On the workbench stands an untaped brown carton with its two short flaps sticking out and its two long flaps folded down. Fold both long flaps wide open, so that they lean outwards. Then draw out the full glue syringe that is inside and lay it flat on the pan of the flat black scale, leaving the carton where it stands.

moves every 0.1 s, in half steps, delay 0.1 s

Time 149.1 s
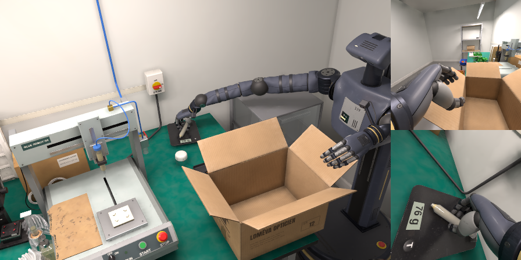C535 R465784665496600508403494525027t515524625i522565626m504565625r487563622l472562609e569721657 L599694483431571516558540571050t515485624i521421625m504421625r488420622l473418609e705708449

Rt500501500i500503500l500509500
hold
R500496500t500496500i500504500m500506500r500505500l500507500
R500478500t500487500i500513500m500514501r500513500l501512500
R502456500t500481500i500519500m500519501r500518500l501516500
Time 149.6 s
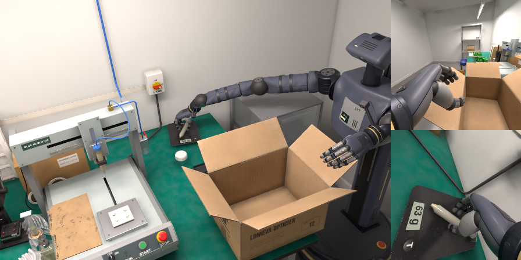C535 R465784665496600508403494526035t515522624i521572626m504572625r487573622l472575610e569721657 L599694483431571516558540571050t515485624i521421625m504421625r488420622l473418609e705708449

R512442499500500506500r500514500
R522438497501500512500m500508500r500508500
R532434497503500516500l500503499
R542428494503500522500
R544430490503500524500
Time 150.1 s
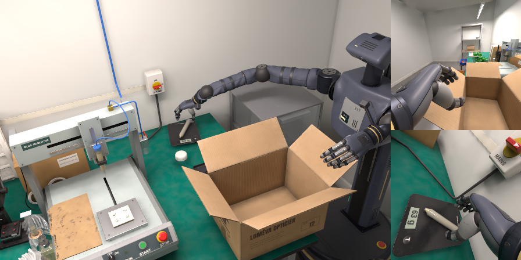C535 R470767664485598510405483525070t515504624i521589626m504589626r487590622l473590609e575711675 L599694483431571516558540571050t515485624i521421625m504421625r488420622l473418609e705708449

R537444490501498520500
R522464493501498512500
R510484496
hold
hold
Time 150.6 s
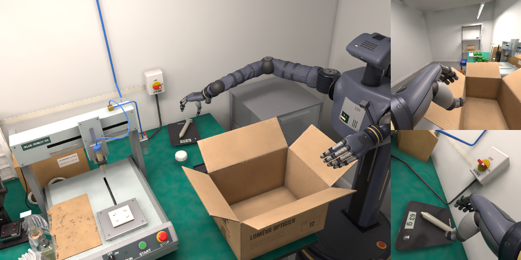C535 R477756663473595512408470525070t515504624i521589626m504589626r487590622l472591608e584707688 L599694483431571516558540571050t515485624i521421625m504421625r488420622l473418609e705708449

hold
hold
hold
hold
hold
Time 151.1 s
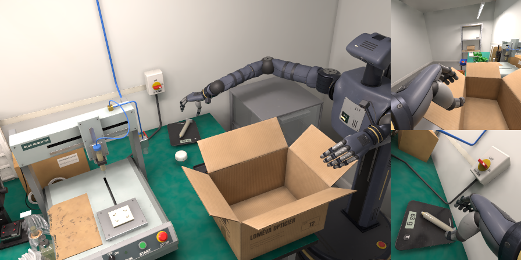C535 R476756663473596512408471525070t515504624i521589626m504589626r487590622l472591608e584707688 L599694483431571516558540571050t515485624i521421625m504421625r488420622l473418609e705708449

hold
hold
